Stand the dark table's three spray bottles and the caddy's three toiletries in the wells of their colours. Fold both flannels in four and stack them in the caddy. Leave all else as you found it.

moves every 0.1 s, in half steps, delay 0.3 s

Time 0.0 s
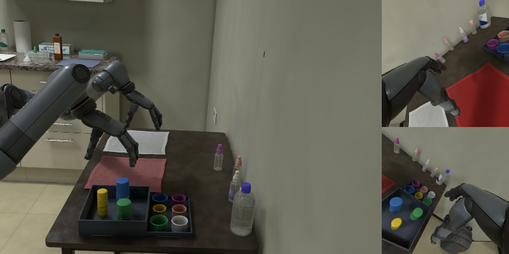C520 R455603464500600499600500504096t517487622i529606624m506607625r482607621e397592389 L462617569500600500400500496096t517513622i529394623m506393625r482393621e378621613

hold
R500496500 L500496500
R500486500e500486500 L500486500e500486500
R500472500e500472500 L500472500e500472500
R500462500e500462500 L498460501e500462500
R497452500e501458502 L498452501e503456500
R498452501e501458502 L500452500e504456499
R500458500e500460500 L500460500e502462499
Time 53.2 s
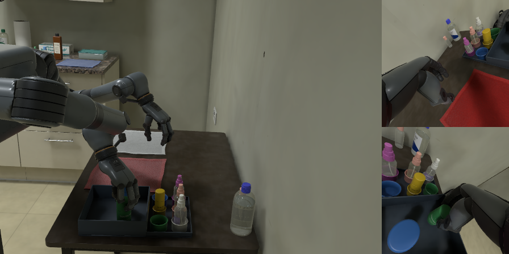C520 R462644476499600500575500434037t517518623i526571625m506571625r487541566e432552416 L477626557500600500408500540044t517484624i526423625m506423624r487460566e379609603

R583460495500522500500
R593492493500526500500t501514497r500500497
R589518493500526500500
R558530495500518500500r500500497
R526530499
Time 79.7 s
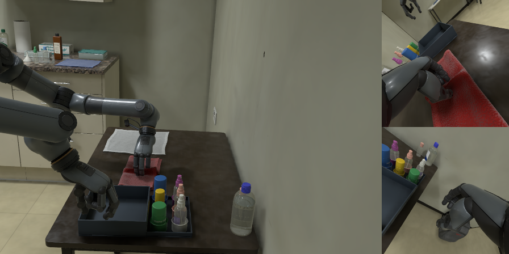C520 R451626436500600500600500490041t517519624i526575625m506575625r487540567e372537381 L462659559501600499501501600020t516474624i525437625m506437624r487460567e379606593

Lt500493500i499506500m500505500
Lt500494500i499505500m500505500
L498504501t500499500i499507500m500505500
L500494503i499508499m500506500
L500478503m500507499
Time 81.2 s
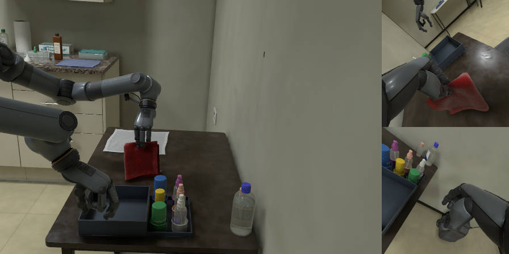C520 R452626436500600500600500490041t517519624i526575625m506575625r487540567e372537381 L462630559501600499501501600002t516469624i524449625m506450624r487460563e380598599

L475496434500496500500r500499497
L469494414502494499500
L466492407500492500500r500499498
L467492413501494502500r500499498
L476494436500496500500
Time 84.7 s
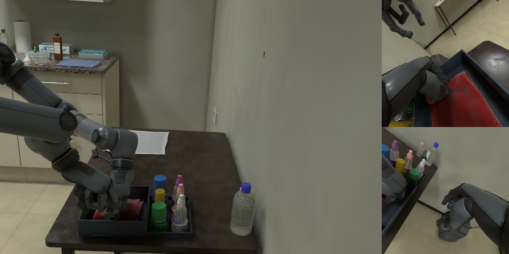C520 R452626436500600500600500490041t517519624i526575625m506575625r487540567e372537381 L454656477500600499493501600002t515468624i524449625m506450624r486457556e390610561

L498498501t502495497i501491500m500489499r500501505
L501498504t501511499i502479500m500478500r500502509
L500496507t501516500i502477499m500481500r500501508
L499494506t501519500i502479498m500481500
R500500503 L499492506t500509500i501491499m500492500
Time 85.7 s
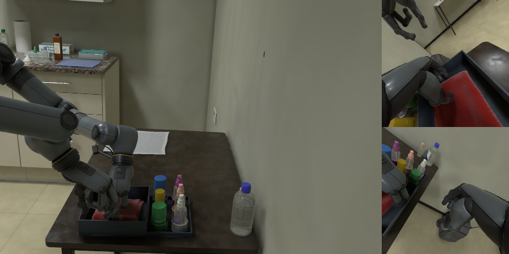C520 R451626438500600500600500490041t517519624i526575625m506575625r487540567e373537381 L454652479500600500493500600043t517483623i526423624m506424624r487459566e390610563

R469520598e571508548 L494478578498480501500
R470518600e572512557 L495486599500472500500
R470518600e573516568 L493494608500470500500
R469520598 L493496608500470500500
R469520598502500499500 L493498608500470500500
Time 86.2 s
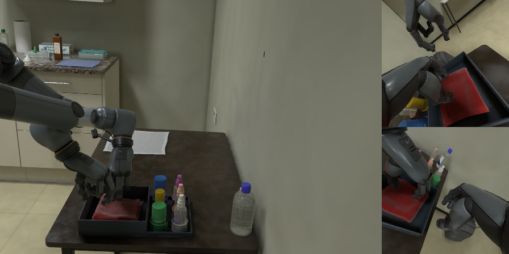C520 R444631462500600500600500490041t517519624i526575625m506575625r487540567e388538391 L453643493501600499482501598040t517482624i526425624m506425624r487459566e387611573

R471520597 L493500608501470502500
R472520599 L493500608500470503500
R469520598 L495500607498468501500
R469520598 L493502608500468500500
R471518597 L493502608502470499500e439498536
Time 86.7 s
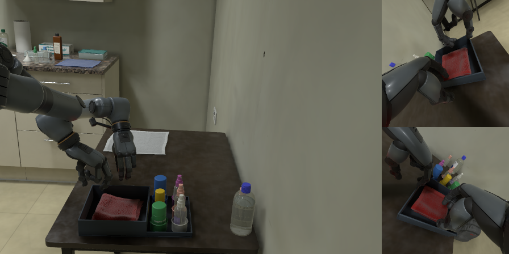C520 R437636486501600500600499490041t517519624i526575625m506575625r487540567e407544411 L452642520501600499457501590040t517482624i526425624m506425624r487459566e371614592

R471518597500500497500 L494500609500470500500e440496530
R471520597 L494502609500470500500
R469520598 L493502608500470500500
R469520598 L493502608500470500500
R471518597 L493502608501468502500
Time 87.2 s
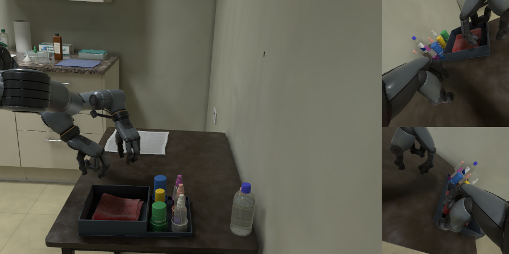C520 R428642516502600500599498490041t517519624i526575625m506575625r487540567e416553438 L450642553501600498430502571040t517482624i526425624m506425624r487459566e354613603

R471518594 L493504608501468502500
R473518586 L493508608502470499500
R480514566 L494514605502472499500
R487508541 L493520598500472500500
R494502519 L496524567500480500500
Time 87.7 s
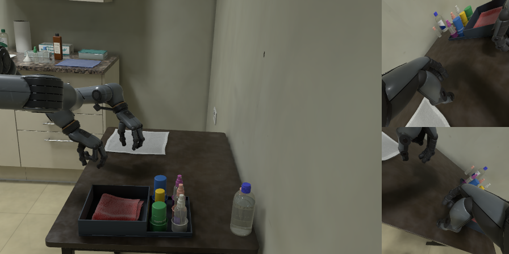C520 R420647543502600500599498490041t517519624i526575625m506575625r487540567e413562464 L448643584502600499412502547040t517482624i526425624m506425624r487459566e341609609

L498524536502490499500
L499514513
L500504503500498500500
hold
hold
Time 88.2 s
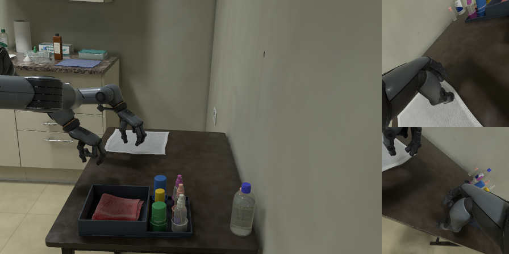C520 R418649551502600500599498490041t517519624i526575625m506575625r487540567e410565474 L447649603503600499405503531040t517482624i526425624m506425624r487459566e334609610

hold
B504500507
B512500521
R503502500 B521501539
L502504503 B529502556
R501502504 B535503569
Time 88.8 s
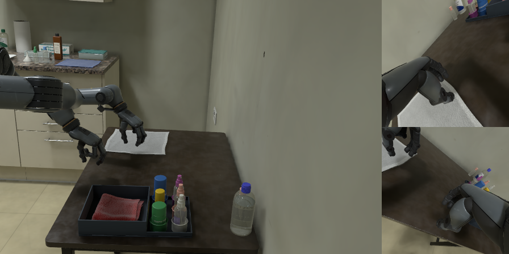C520 R418649551502600500600498490041t517519624i526575625m506575625r487540567e410565474 L447649603503600499405503530040t517482624i526425624m506425624r487459566e335609610

R498500504499498498500 B539504576
L497500502 B541504580
B542504579
B541505576
B538504569
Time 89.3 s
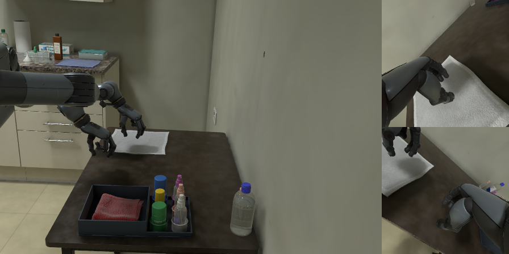C520 R423649571503600501600497509041t517519624i526575625m506575625r487540567e429565493 L442649627503600500401503512040t517482624i526425624m506425624r487459566e330609613

R498500501 L500500500 B533504558
B527503545
L500496497 B519503532
R499498496 B511502515
R501498494500502500500 L502498496
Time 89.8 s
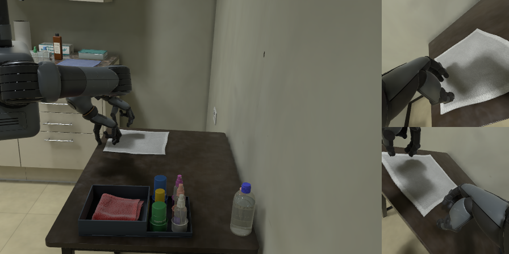C520 R421649599503600501593497535041t517519624i526575625m506575625r487540567e447565526 L424649658503600500401503486040t517482624i526425624m506425624r487459566e320609615

hold
hold
hold
hold
R499514506 L498514504 B500500500
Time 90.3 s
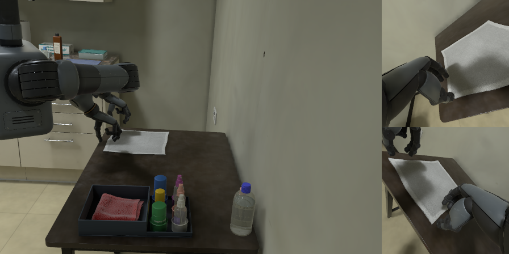C520 R420649605503600501591497541041t517519624i526575625m506575625r487540567e451565534 L420649665503600500402503479040t517482624i526425624m506425624r487459566e319609615

R498530511 L496528508
R496546512500498500500e487548499 L494544509500502500500
R498552511e488564494 L497550510
R499544508e490552493 L499542506
R500528503e492532496 L500528500
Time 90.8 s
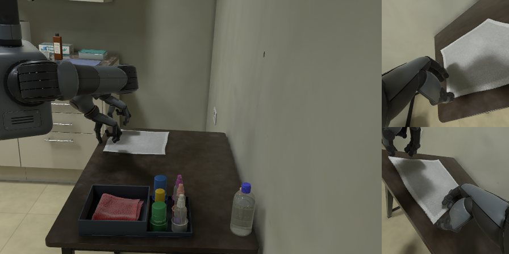C520 R420652606502600501592497540041t517519624i526575625m506575625r487540567e449567535 L420652665503600500402503480040t517482624i526425624m506425624r487459566e319610615

R499514498e498514497 L499514498
Re500506497 Lt500499500
Ri500499500
Lm500500501
Rt500503500i500497500m500497501 L499510498t500497500i500502500m500502500
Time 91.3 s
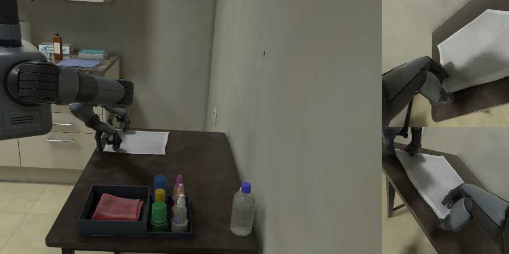C520 R420661608503600502591497541041t517519624i526576625m506576624r487540567e447578534 L419660666503600501402503480040t516482623i526425624m506425624r487459566e321612614

R500508500499500498500t500505500i499494500m500495500 Lt500495500i500504500m500504500
R500508500500500497500e498514497 L499512498500500503500m500505500
R500508500500500497500t500505500i499494500m500495500e500520493 L500510500t501495500i500504500
R503506500t500505500i499494500m500495500e501516492 Lt501495500i500504500m500504500
Rt500505500i499494500m500495500 L498508501t501495500i500504500m500504500
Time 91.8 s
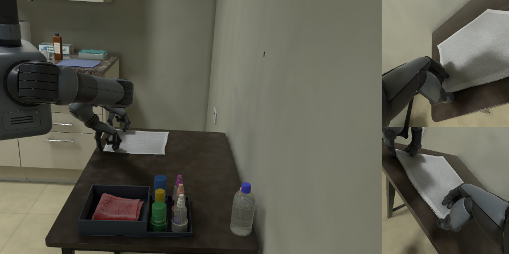C520 R420661608504600502591496541037t517520624i526573625m506573625r487540567e447578534 L419660666503600501402503480038t516481624i526427624m506427624r487459566e321612614

Rt500506500i499493500m500495500 Li500504500m500504500
Rt500507499i499493499m500495500 Lt500495500i500504500m500504500
Rt500507499i499492499m500495500 Lt500495500i500504500m500504500
Rt501506499i499493499m500495500 Lt500495499i500504500m500504500
R502506499i499494500m500495500 Lt500494499i500505500m500504500
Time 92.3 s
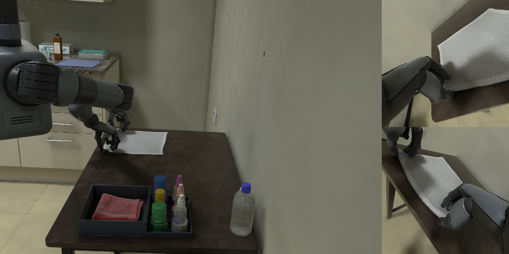C520 R419661608504600502591495541026t516524624i525566625m506566625r487540567e447581532 L420660666502600501402502481027t517476624i525431624m506433624r487459566e321611614

Rt500504500i499494500m500495500 Lt500494500i500505500m500504501
Ri499494499m500495500 Li500505500m500504500
Rt500503500i499492499m500495500 Lt500497500i500505500m500504500
Rt500504500i499492499m500495500 Lt500495500i500505500m500505500
Rt500504500m500495500 Lt500495500i499505500
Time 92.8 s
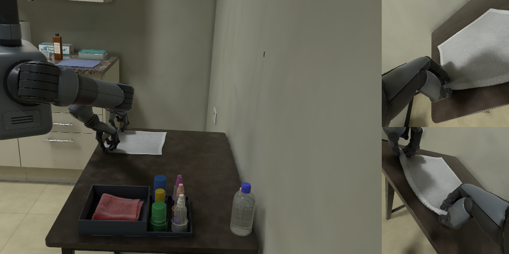C520 R420661608505600503591494541011t517531623i525559626m506559624r487540567e447581532 L420660666503600501402503481015t517470623i525437625m506439625r487459566e321611614

Rt500504500i500499499m500495500 Li499506500m500504500
Rt500505500m500495500 Lt500495500i499506500m500505500
R499504498t500506500m500494500 L496508501t500494500i499507500m500505500
R499494498t500507499m500500499 L497496502t500493499m500505500
R502480499t500505499m500498499 L498482501t500497499i500502499m500506500
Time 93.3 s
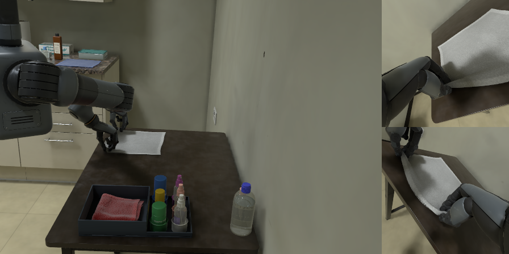C520 R420661608505600503591494541004t517533624i524554626m506554625r487540567e447581532 L420660666503600501402503481006t517465624i524442625m506444625r487459566e321611614

R512460499t502516495i499492498m500491496r500500498 L508462501i500501499m500507499
R522444499t503527489i499485495m500485493r500500497e525458497 L522446499t502481494i499511496m500507495r500500499
R538440498t505536483i498481492m500481489e532456490 L538440498t504468488i499516494m500512492r500500497
R546446499m500482489r500500497 L547444501t506458481i498520491m500515489
R539460499t505536482m500482489r500500497 L540460501r500500497
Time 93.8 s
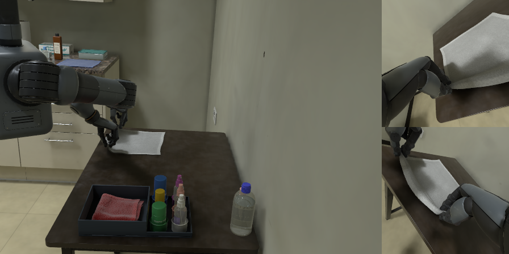C520 R421655608505600502591495541001t516536624i524554625m506552626r487541566e449579532 L421654667502600501402502480002t516467625i524448625m506449626r487459566e321610615

R527476500 L527474500m500515491r500500497
R513488501r500500497 L513486501t505461481
Ri499482492 Lr500500497
Rr500500497
Rr500501497 Lr500499497
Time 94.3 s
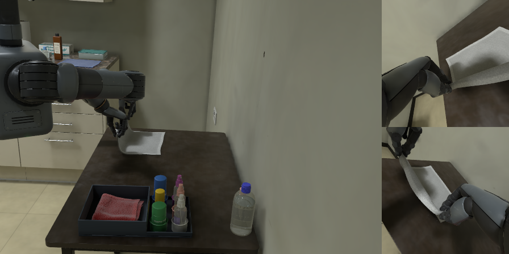C520 R431644608505600502591495541000t516537624i524553625m506551625r487541562e457570528 L431643666502600500402502480000t517464625i524448625m506449624r487459562e328608620

R502500499
Lr500499498
R506494498r500501499 L506494498r500499498
R515486497 L515486497
R535478497r500501499 L535478497
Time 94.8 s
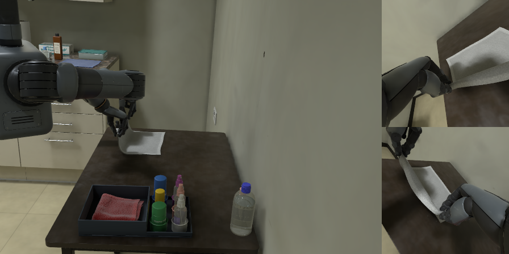C520 R431644608505600502591495541000t516537624i524553625m506551625r487541558e457569528 L431643666502600500402502480000t517464625i524448625m506449624r487458558e329608621

R559472497 L559470497
R577484494 L575484496
R584516497 L583516495
R579546498 L581544496
R573562499e513532476 L572562498
